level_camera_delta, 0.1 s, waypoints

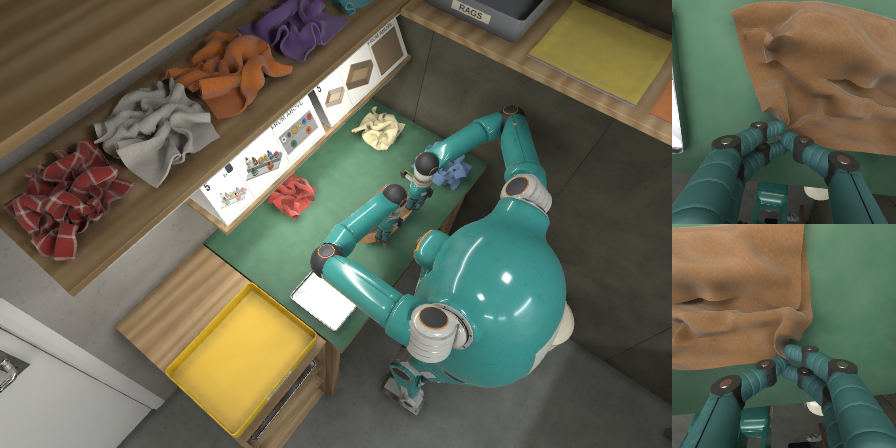R 292 1375 890, -1 100 0, 68 1 73, 0, tips 0 -4 143, 12 8 146, -12 3 144. L 187 1374 771, 0 100 0, 55 0 84, 0, tips 0 5 143, 12 -7 146, -12 -3 143. Base. Camera 1422, 1 86 51, 100 -1 0

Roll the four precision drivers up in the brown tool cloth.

R499496502500499500500t500510495i500491496m500494498 L497496499500502500501t500492496i500509496m500504498 B500500500
